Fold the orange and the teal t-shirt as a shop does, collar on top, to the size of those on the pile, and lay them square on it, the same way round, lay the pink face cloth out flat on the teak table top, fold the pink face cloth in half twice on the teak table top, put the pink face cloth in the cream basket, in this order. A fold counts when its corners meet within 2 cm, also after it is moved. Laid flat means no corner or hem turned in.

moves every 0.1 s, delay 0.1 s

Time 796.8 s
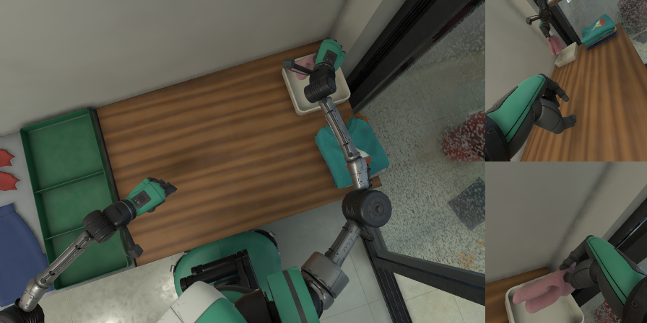C581 R560731371498591542546463581000t503537623i518550625m506545563r490543556l478542551e583714253 L447741264518597516427524436017t515476624i515430625m506457574r490460566l479461560e363716182

R475496483499484500500 L491508495500501500500
R469497479499484500500 L490508495
R464498475499483500500 L489509495
R460498473498483501500 L489509495500501500500
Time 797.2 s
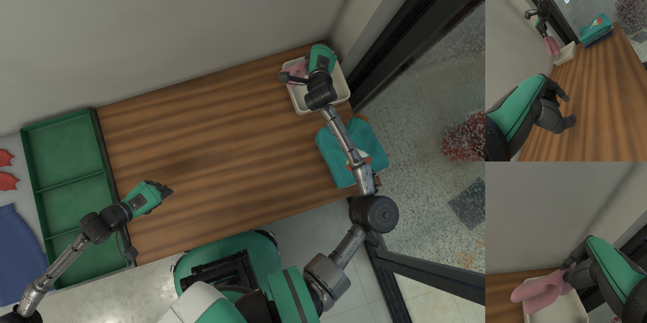C581 R550730365490591540528464589000t503537623i518550625m506545563r490543556l478542551e588714249 L443744262518597515426524437017t515476624i515430625m506457574r490460566l479461560e362717177

R458497470498483501500 L489509495
R456498469498483501500e507495493 L490509495500501500500
R457498469499483500500 L490509495500501500500
R458498469499482500500 L490508495
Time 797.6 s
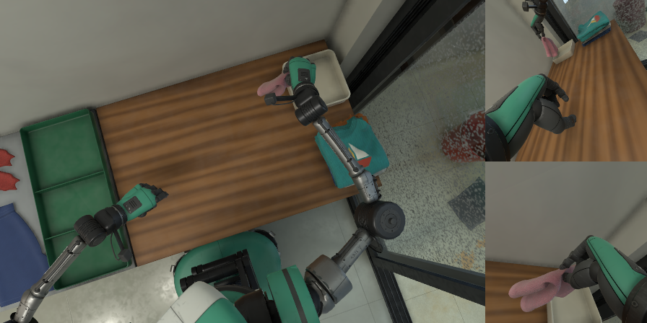C581 R533730353481592535506466594000t504537624i518551626m506545563r490543556l478542551e591714246 L439748260519597515425524438017t515476624i515430625m506457574r490460566l479461560e361717172

R459500468498482501500 L490509496500501500500
R462501470498483502500 L491508496
R476501480499489502500 L494505497500501500500
R491500492500495501500
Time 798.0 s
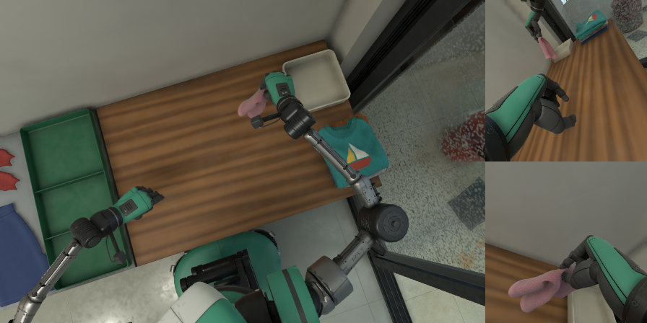C581 R516730340473592528484467593000t505536624i518551626m506545563r490543556l478542551e592713244 L435752259519597515424524439017t515476624i515430625m506457574r490460566l479461560e360717168

R499499499
hold
hold
hold
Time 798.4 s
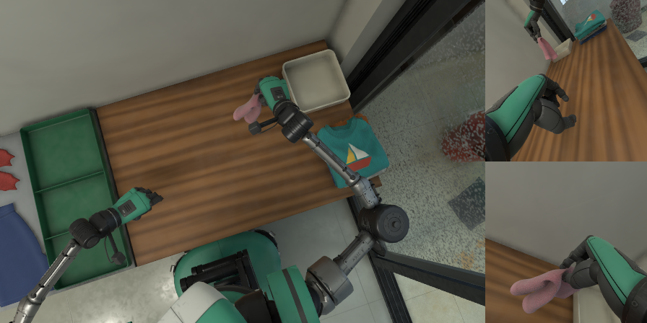C581 R514730338471592527480467592000t505536624i518551626m506545563r490543556l478542551e593713244 L435752258519597515424524440017t515476624i515430625m506457574r490460566l479461560e360717168

R484501485499493501500 L496503498
R467503470499486502500 L493506497
R457505460499482502500 L490508496500501500500
R456505460499482502500 L490508495
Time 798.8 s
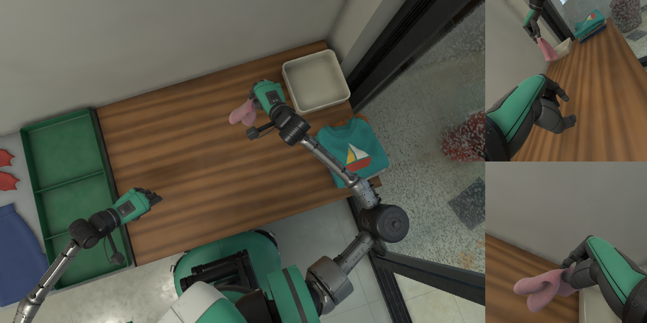C581 R508730332468592523472467590000t506536624i518551626m506545563r490543556l478542551e593713244 L433754258519597515424524440017t515476624i515430625m506457574r490460566l479461560e360717166

R458507460499482502500 L491508495
R460508461499482502500e496502504 L492508496
R463509463499483502500e495502505 L492507497500501500500
R465507465499483502500e493503507 L493506497
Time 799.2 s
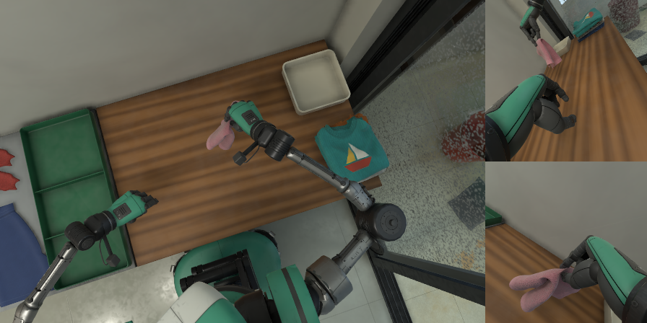C581 R490733316461591514452467581000t506536624i518552626m506545563r490543556l478542551e592715245 L430757256519597515423524441017t515476624i515430625m506457574r490460566l479461560e360717163

R468508468498484502500 L494505497500501500500
R472508471498484502500 L495504497
R476508475499486503500 L496503498
R480508478499488503500 L497502498500501500500
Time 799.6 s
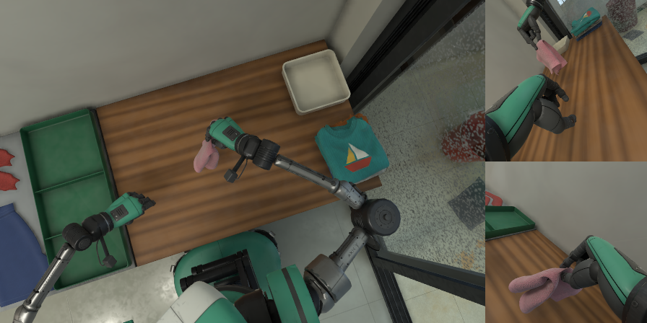C581 R477737303457590503435467569000t507535624i518552626m506545563r490543556l478542551e589717248 L427759255519597514423524442017t515476624i515430625m506457574r490460566l479461560e360717161

R483508481499491504500 L498502499
R485508483498493505500 L498501499
R487508484498495505500 L498501499
R488507485498496505500 L498501499
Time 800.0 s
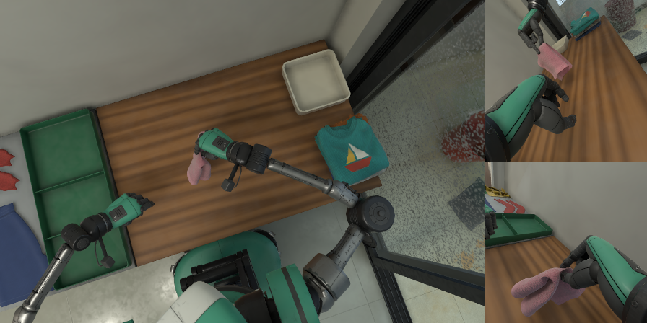C581 R470740294453588495428465560000t508535624i518552626m506545563r490543556l478542551e587720249 L426760254520597514422524442017t515476624i515430625m506457574r490460566l479461560e360717160

R489507487499496504500 L499501499
R490508488499496504500 L499501499
R492508490499496504500
R493507491498496504500 L499501500
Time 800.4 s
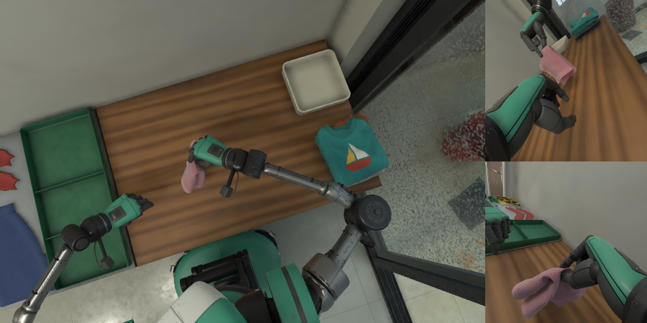C581 R465743289448585491427462556000t508535624i518552626m506545563r490543556l478542551e586722249 L425761254520597514422524442017t515476624i515430625m506457574r490460566l479461560e360716159

R495506492499496503500
R496506493499497503500
R496506494499497503500
R497505495499498503500
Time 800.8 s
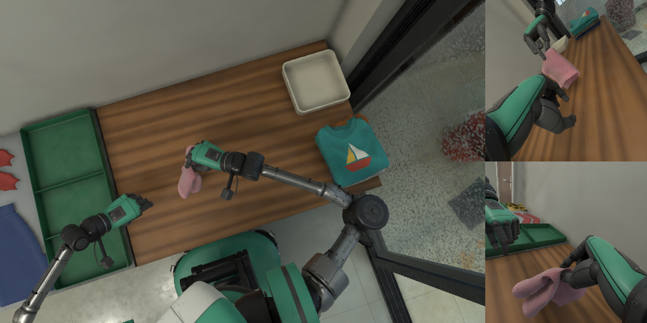C581 R462746285445583487426459553000t508535624i518552626m506545563r490543556l478542551e586724249 L425761254520597514422524442017t515476624i515430625m506457574r490460566l479461560e360717159

hold
R500501499
hold
hold
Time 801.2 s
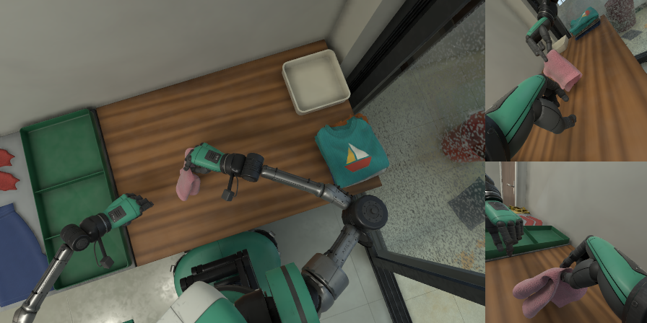C581 R462747284443581485426458552000t508535624i518552626m506545563r490543556l478542551e586725248 L425761254520597514422524442017t515476624i515430625m506457574r490460566l479461560e360717159

hold
hold
hold
hold
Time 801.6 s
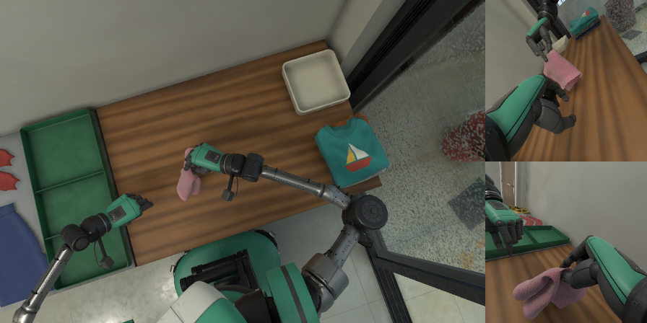C581 R462747284443581485426458552000t508535624i518552626m506545563r490543556l478542551e586725248 L425761254520597514422524442017t515476624i515430625m506457574r490460566l479461560e360717159

hold
hold
hold
hold
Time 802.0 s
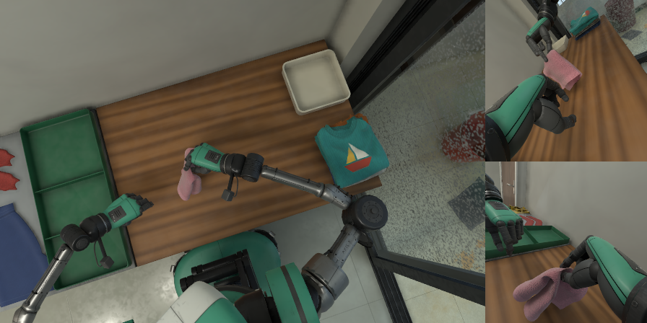C581 R462747284443581485426458552000t508535624i518552626m506545563r490543556l478542551e586725248 L425761254520597514422524442017t515476624i515430625m506457574r490460566l479461560e360717159

hold
hold
hold
hold
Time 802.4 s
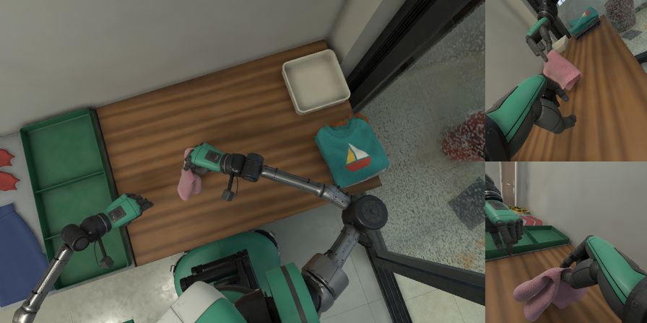C581 R462747284443581485426458552000t508535624i518552626m506545563r490543556l478542551e586725248 L425761254520597514422524442017t515476624i515430625m506457574r490460566l479461560e360717159

R500500500501499501500
R500501499503498503500
R501503499505497504500
R501503499505497505500
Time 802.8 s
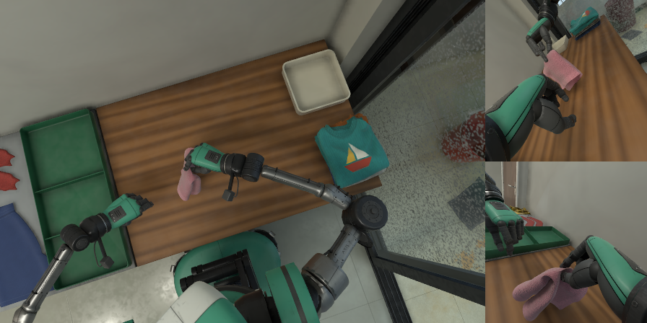C581 R461747284442580486426456551000t508535624i518552626m506545563r490543556l478542551e586726248 L425761254520597514422524442017t515476624i515430625m506457574r490460566l479461560e360717159

R502504500506497505500
R502505500506497505500
R502505500507496506500
R502506501507496507500
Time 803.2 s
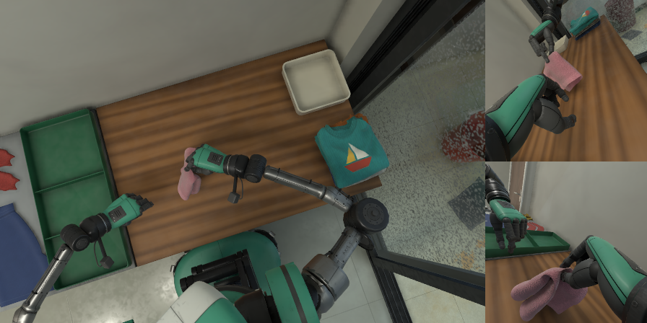C581 R462749284438578490427447544000t508535625i518553626m506545563r490543556l478542551e587728246 L425761254520597514422524442017t515476624i515430625m506457574r490460566l479461560e360717159

R504507501506496506500
R505508502505495505500
R509509503504494505500
R512510505502494504500
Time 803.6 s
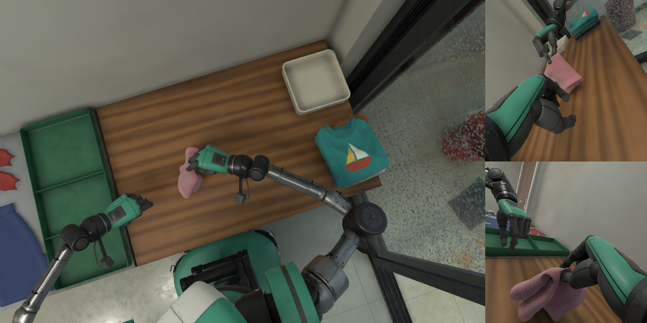C581 R463752285432573493429438535000t509535625i518553626m506545563r490543556l478542551e588733243 L425761254520597514422524442017t515476624i515430625m506457574r490460566l479461560e360717159

R516509506502495503500e502510491
R517508507501496502500
R519507508501496500500
R519507509
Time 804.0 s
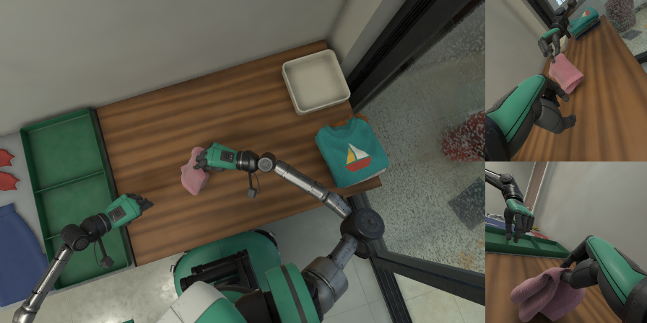C581 R469755287430570490430434528000t509535625i518553626m506545563r490543556l478542551e588738239 L425761254520597514422524442017t515476624i515430625m506457574r490460566l479461560e360717159

R520505509500498499500
R520504508500498499500
R520504509
R519504508501499499500
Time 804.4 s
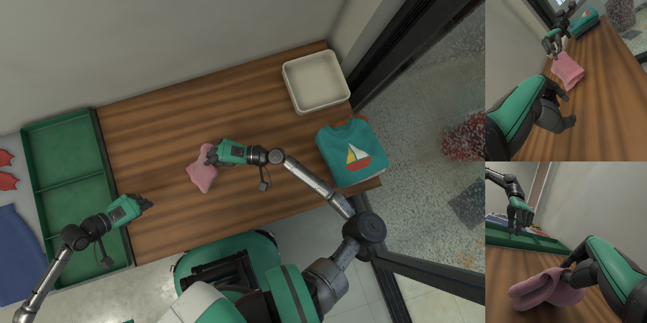C581 R477758291431571488428435526000t509535625i518553626m506545563r490543556l478542551e590739237 L425761254520597514422524442017t515476624i515430625m506457574r490460566l479461560e360717159

R517503508500500499500
R516502507500500498500
R515502506
R514502506501500499500
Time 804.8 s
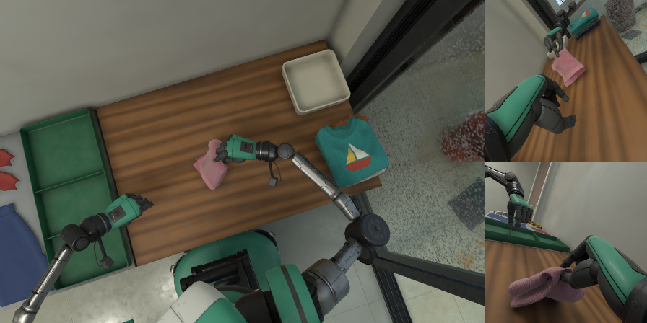C581 R484759294432572488427436525000t509535625i518553626m506545563r490543556l478542551e591738236 L425761254520597514422524442017t515476624i515430625m506457574r490460566l479461560e360717159

R513501505
R512501505500500499500
R510501504500500499500e503494500
R508500504
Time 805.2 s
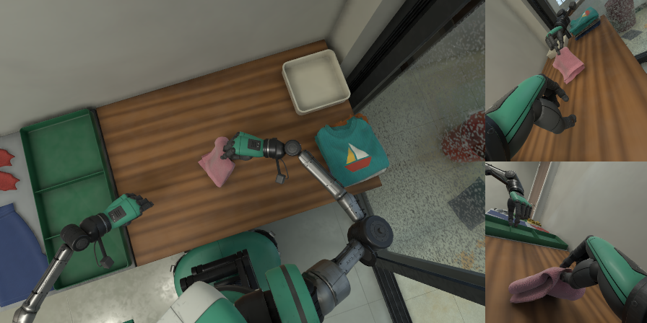C581 R489760296433573488426437525000t509535625i518553626m506545563r490543556l478542551e593736234 L425761254520597514422524442017t515476624i515430625m506457574r490460566l479461560e360717159

R506500502
hold
hold
hold
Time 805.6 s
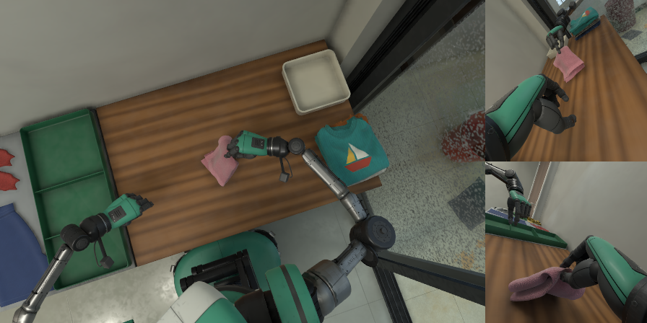C581 R492760297433574489426437525000t509535625i518553626m506545563r490543556l478542551e594735234 L425761254520597514422524442017t515476624i515430625m506457574r490460566l479461560e360716159

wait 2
R503502501
R506504503501500499500
R509507504
R510509504501501498500
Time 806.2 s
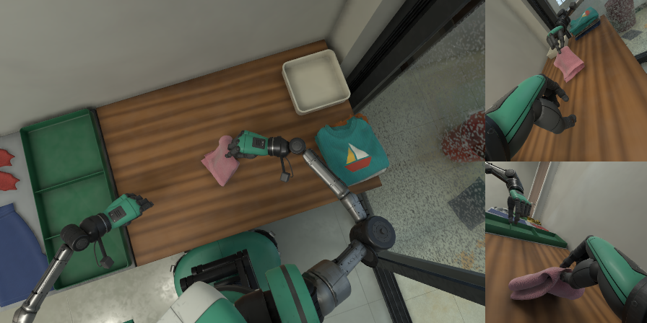C581 R493761298434574489426437524000t509535625i518553626m506545563r490543556l478542551e594735234 L425761254520597514422524442017t515476624i515430625m506457574r490460566l479461560e360717159

R511511505501501498500
R512512505502501497500
R513514505502502496500
R513516505502502494500
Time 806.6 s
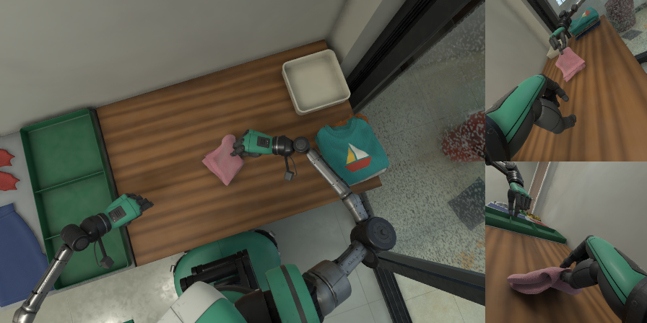C581 R497765300436576491424439524000t509535625i518553626m506545563r490543556l478542551e594735233 L425761254520597514422524442017t515476624i515430625m506457574r490460566l479461560e360716159

R511516504502502493500
R508514503502502493500
R506511502502502493500
R504509502503501493500
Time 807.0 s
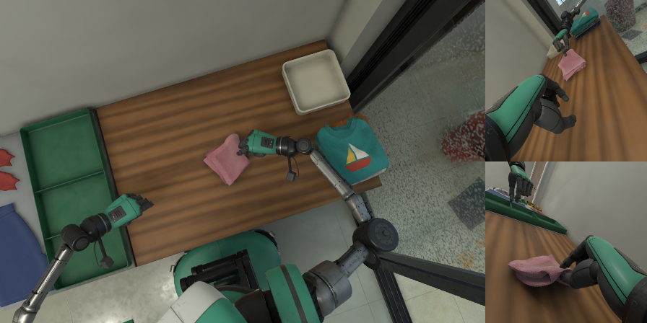C581 R502772302442582495420445525000t509535625i518552626m506545563r490543556l478542551e595734232 L425761254520597514422524442017t515476624i515430625m506457574r490460566l479461560e360716159

R503507501502500493500
R502505501502500495500
R501503500501500497500
hold
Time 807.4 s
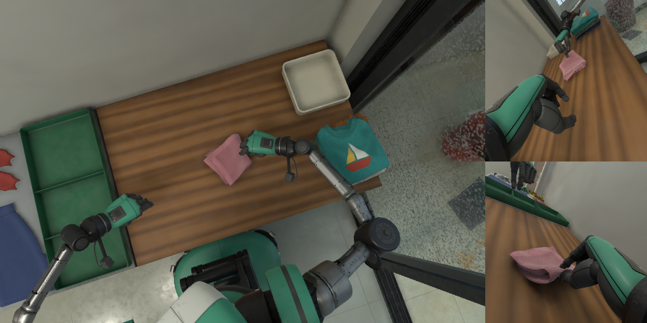C581 R504775302450586498416452524000t509534625i518552626m506545563r490543556l478542551e596732233 L425761254520597514422524442017t515476624i515430625m506457574r490460566l479461560e360716159

hold
hold
L510502509500500501500
L520505518499500501500e502509529
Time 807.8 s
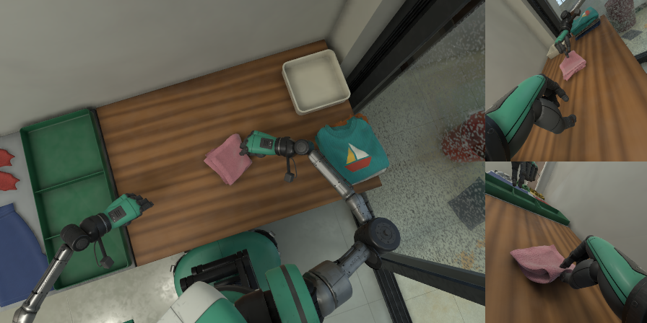C581 R504776302451587498415452524000t509534625i518552626m506545563r490543556l478542551e596732233 L425761254520597514422524442017t515476624i515430625m506457574r490460566l479461560e360716159

L530507527499500501500
L534508531499500502500
L538509533499499502500
L540510535498499503500
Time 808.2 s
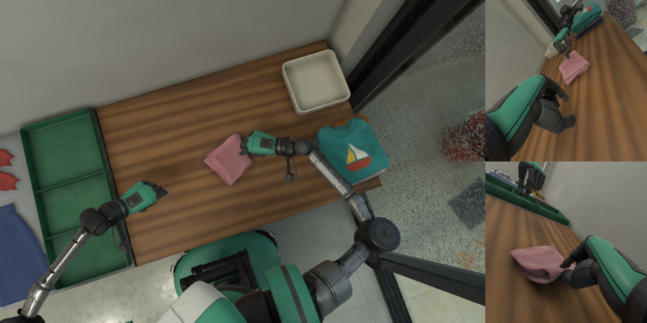C581 R504776302451587498415452524000t509534625i518552626m506545563r490543556l478542551e596732233 L437764265517598513421521442017t515476624i515430625m506457574r490460566l479461560e362721174

L541511537498499503500
L541512537499499503500e527508552
L540513536499499503500
L538512534499499503500
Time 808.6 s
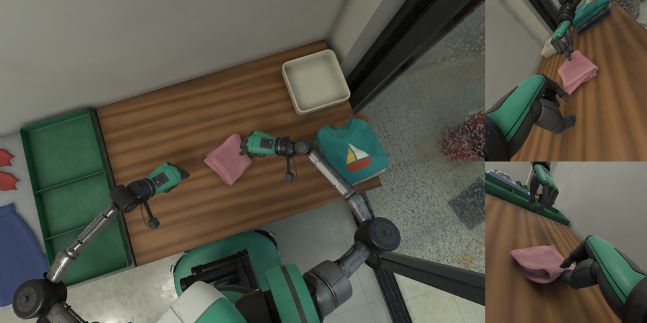C581 R504776303451587498415452524000t509534625i518552626m506545563r490543556l478542551e596732233 L453769280513599510421517440017t515476624i515430625m506457574r490460566l479461560e371727195

L535513531498499503500
L531512528498498503500
L527512523499498503500
L523512519499499502500
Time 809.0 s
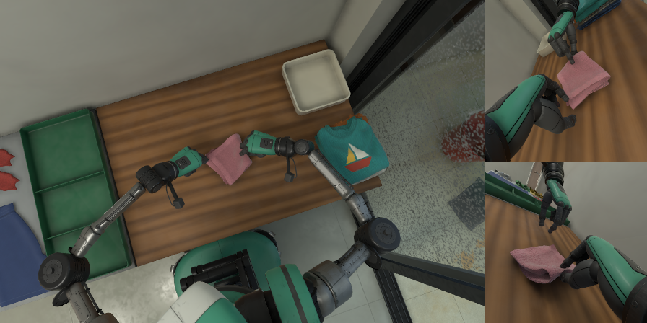C581 R504776302451587498415452524000t509534625i518552626m506545563r490543556l478542551e596732233 L467774292509599506422511439017t515476624i515430625m506457574r490460566l479461560e384729212

L519511516499499502500
L516510514e520499515
L513508511500499501500
L510507509500499501500
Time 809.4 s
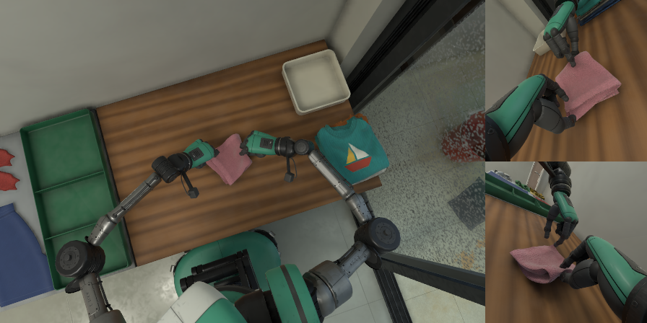C581 R504776302451587498415452524000t509534625i518552626m506545563r490543556l478542551e596732233 L474778298507600505422508438017t515476624i515430625m506457574r490460566l479461560e394730219

L507507506
L505506504499500501500
L502503502
hold
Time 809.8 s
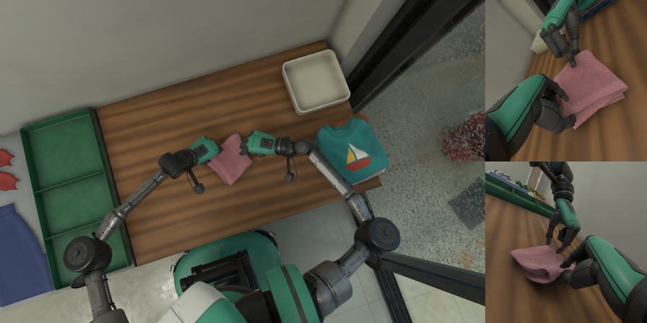C581 R504776302451587498415452524000t509534625i518552626m506545563r490543556l478542551e596732233 L477781300505600504423506437017t515476624i515430625m506457574r490460566l479461560e398730222

hold
L499501500
L499503500
L499504499
L499503499
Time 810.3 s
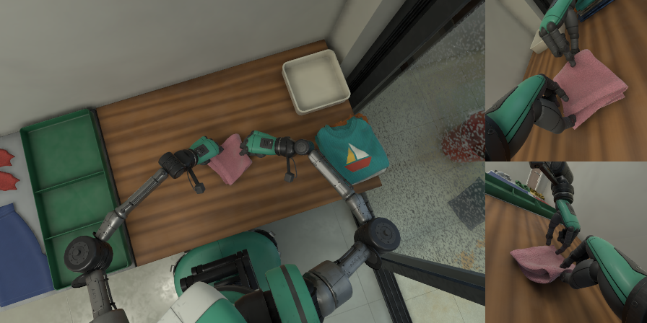C581 R504776302451587498415452524000t509534625i518552626m506545563r490543556l478542551e596732233 L477782300505600504423506437017t515476624i515430625m506457574r490460566l479461560e399730222

hold
L500501500t500496500i500503500l500500499
Lt501491498i501508498m500500498r500500498l500500498
Lt501486497i501514497m500500497r500500497l501500497
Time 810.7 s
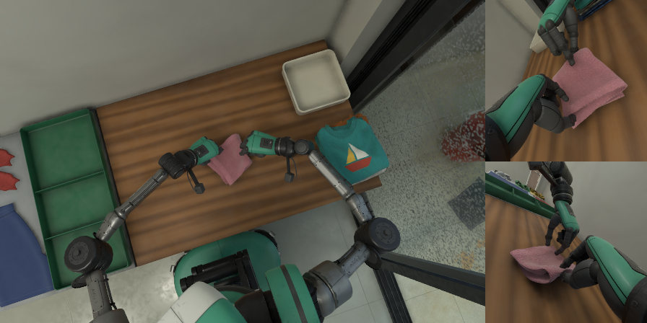C581 R504776302451587498415452524000t509534625i518552626m506545563r490543556l478542551e596732233 L477783300505600504423506437015t515474624i515431625m506457574r490460566l479461559e399731222

Lt501491498i501509498m500500497
Lt500498500i500502500m500500497r500500497l501500497
L500499500501500500500t500498500i500501500m500500497r500500497
L501499501t500497500i500503500m500500497l500500498
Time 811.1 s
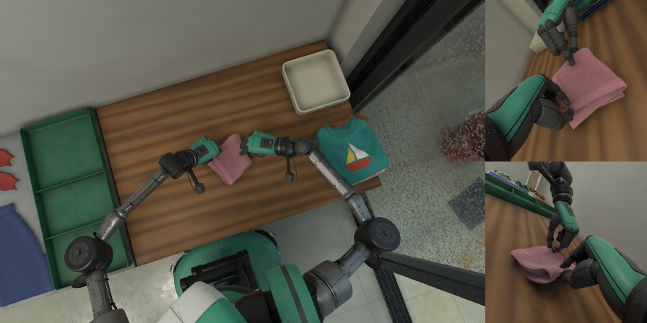C581 R504776302451587498415452524000t509534625i518552626m506545563r490543556l478542551e596732233 L477783300505600504423506437001t516464622i516441623m506457570r491460562l479461556e399731222

L502500501501499499500t500495499i500504499m500500497r500500497l500500498
L503500502t500496499i500504499m500500497l500500498
L502500502501500498500t500496499i500504499m500500497r499499497l500499498
L502499502m500500497l500499498
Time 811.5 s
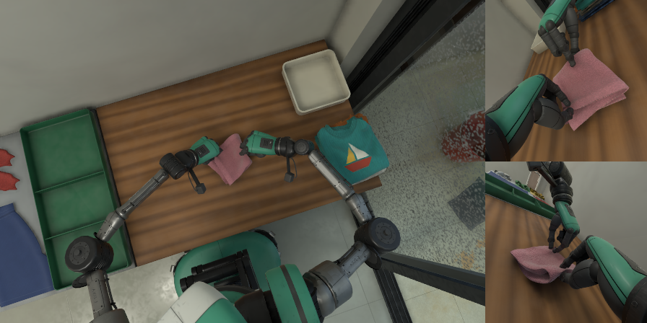C581 R504776302451587498415452524000t509534625i518552626m506545563r490543556l478542551e596732233 L478783301506600505423508437000t516462622i516444623m506456566r491460559l479460553e399731222

L502500501502500498500t500496499m500499498
L503499501502500498500t500495499m500499498r500499499l500499499
L502500501502500497500i500504499m500499499l500499499
L502499502503500497500r500498499
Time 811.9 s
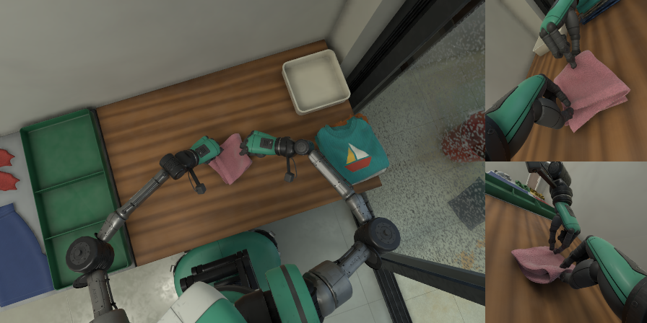C581 R504776302451587498415452524000t509534625i518552626m506545563r490543556l478542551e596732233 L479783302509599507423512437000t516461622i516444623m506455563r490459557l478459552e399732221

L501500502503500497500t500495499i501505499
hold
Lt500494498i501506498
Li501507498
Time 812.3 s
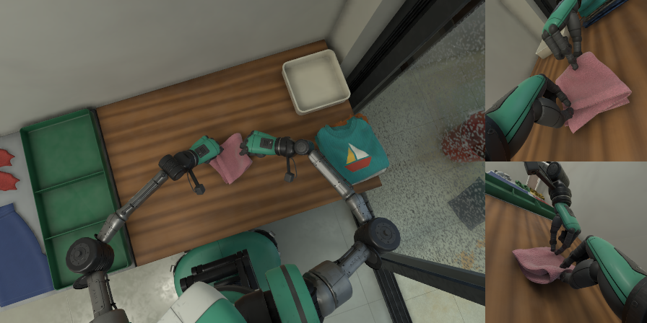C581 R504776302451587498415452524000t509534625i518552626m506545563r490543556l478542551e596732233 L479783303512599510424516438000t516461623i516444624m506455563r490457556l478458551e399734220

Lt500493498
hold
hold
Li501507498
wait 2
L500498499t500492497i501508497
L500496500
L499494500
L499494500
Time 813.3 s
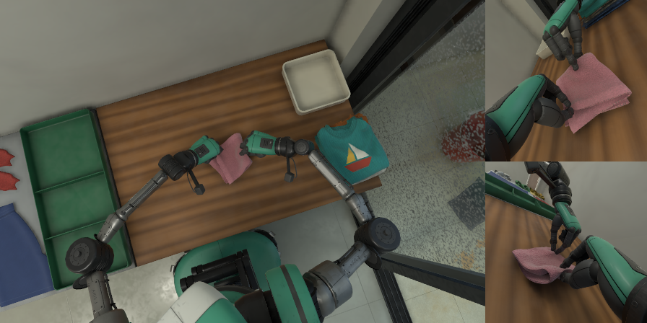C581 R504776302451587498415452524000t509534625i518552626m506545563r490543556l478542551e596732233 L479782303512599510424516438000t516461623i516445624m506455563r490457556l478458551e398733220

L498494499
L498493499
L497494499
L496494499
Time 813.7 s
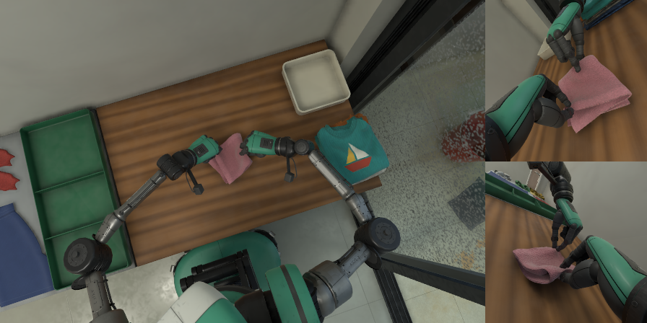C581 R504776302451587498415452524000t509534625i518552626m506545563r490543556l478542551e596732233 L479779302512599510424516438000t516461623i516445624m506455563r490457556l478458551e398732220

L495496499
L494496498
L494497498
L495497498
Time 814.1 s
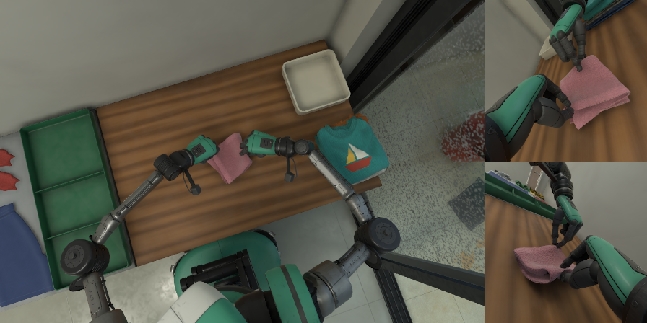C581 R504776302451587498415452524000t509534625i518552626m506545563r490543556l478542551e596732233 L476778302512599510424516438000t516461623i516445624m506455563r490457556l478458551e396732220

L496498498
L496499498
hold
hold
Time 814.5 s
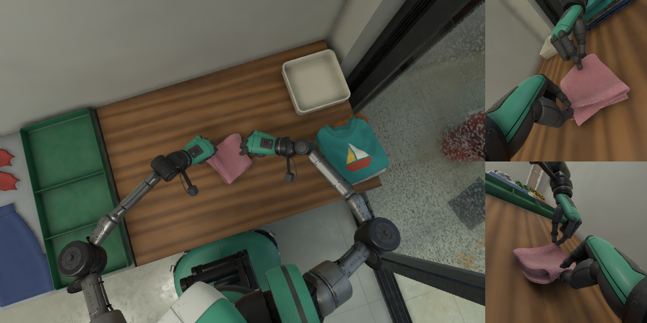C581 R504776302451587498415452524000t509534625i518552626m506545563r490543556l478542551e596732233 L475777301512599510424516438000t516461623i516445624m506455563r490457556l478458551e394732219

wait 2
L498500499
L497500499
L496500499
L496500499
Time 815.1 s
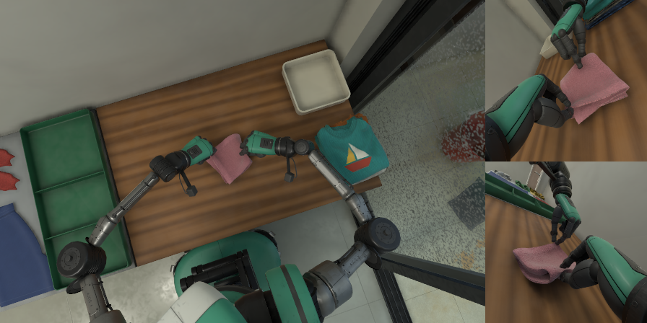C581 R504776302451587498415452524000t509534625i518552626m506545563r490543556l478542551e596732233 L474777301512599510424516438000t516461623i516445624m506455563r490457556l478458551e394732218

L495500498
L494501498
L494501498
L494501498
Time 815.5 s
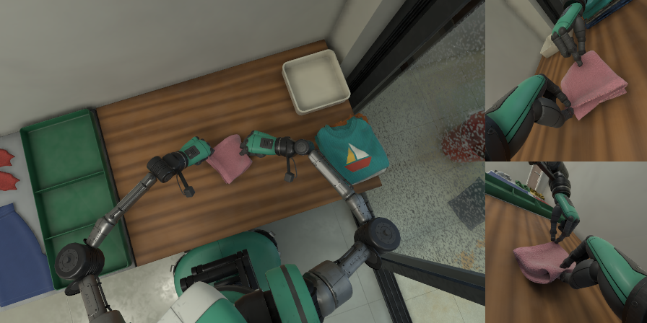C581 R504776302451587498415452524000t509534625i518552626m506545563r490543556l478542551e596732233 L472778300512599510424516438000t516461623i516445624m506455563r490457556l478458551e393732217

L494500498
L495501498
L496501499
L497501499
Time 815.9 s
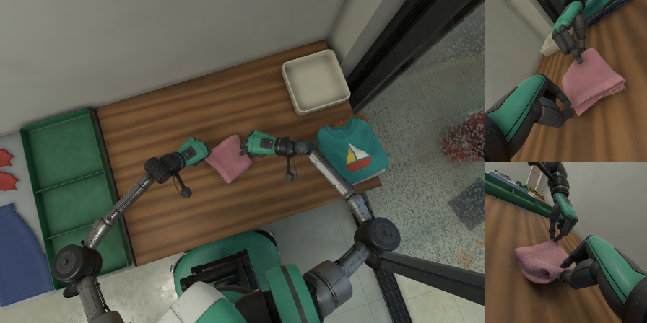C581 R504776302451587498415452524000t509534625i518552626m506545563r490543556l478542551e596732233 L470778300512599510424516438000t516461623i516445624m506455563r490457556l478458551e391732216

hold
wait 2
R502500500t506512497i500490496m500500501l500500501 L499502499
R503500499t506501499i499503500m500499505r500499502l501499503 L498505499
R504500499t506489500i498517500m500501507r500498505l501498507 L498507499
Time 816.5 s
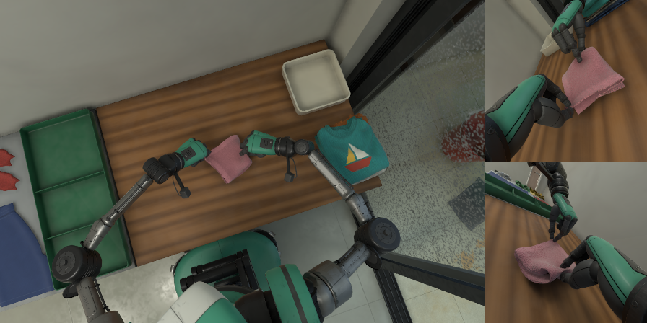C581 R504776302451587498415452524000t509534625i517552626m506545563r490543556l478542551e596732233 L469778300512599510424516438000t516461623i516445624m506455563r490457556l478458551e391732215

R503499499t507485499i499521499m500499509r500498509l500498505 L498506499
R503499499t504485499i499520498m500498505
R503498499t501493499i500510499m500499504l500500502 L499501500
R503498499t500498500i500502500m500500502r500500502
